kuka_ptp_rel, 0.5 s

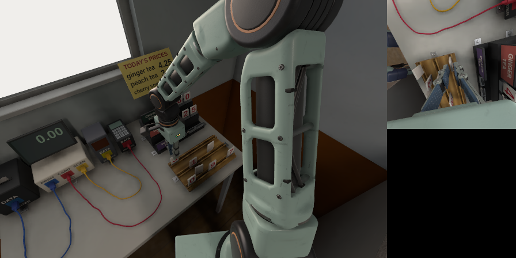R joints 1 27 30 120 -22 38 -80, 405 170 78, 0 0 -100, 83 55 0, 16. Torso joints 342. Base. Head -5 48. Camera -2 128 665, 67 -6 -74, -9 -100 0

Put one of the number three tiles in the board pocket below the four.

PTP_REL {A1 -1.64, A2 2.68, A3 -1.87, A4 0.41, A5 -2.36, A6 -2.95, A7 1.83}
